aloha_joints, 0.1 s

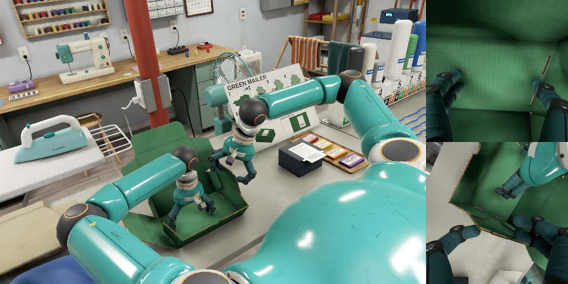R joints 111 69 -72 124 85 -76 51, 479 -106 134, 30 18 -94, 80 49 35, 46, tips 0 -32 130, 12 31 131, -12 31 130. L joints 103 40 -74 95 79 -85 -16, 514 20 19, 10 -2 -99, 7 100 -1, 112, tips 0 65 145, 12 -64 146, -12 -63 147. Torso joints 397. Base. Camera -115 323 674, 73 -47 -49, -59 -80 -9
[1.801, 0.702, -1.283, 1.662, 1.380, -1.488, -0.285, 0.89, 0.000, 0.065, 0.145, 0.012, -0.064, 0.146, -0.012, -0.063, 0.147, 1.942, 1.212, -1.256, 2.172, 1.477, -1.320, 0.890, 0.37, 0.000, -0.032, 0.130, 0.012, 0.031, 0.131, -0.012, 0.031, 0.130, 0.397, 0.000, 0.000, 0.000]

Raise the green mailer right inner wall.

[1.782, 0.708, -1.285, 1.664, 1.371, -1.462, -0.293, 0.77, 0.000, 0.057, 0.147, 0.012, -0.059, 0.148, -0.012, -0.063, 0.147, 1.889, 1.327, -1.242, 2.210, 1.488, -1.283, 0.812, 0.36, 0.000, -0.032, 0.129, 0.012, 0.031, 0.131, -0.012, 0.031, 0.131, 0.396, 0.000, 0.000, 0.000]
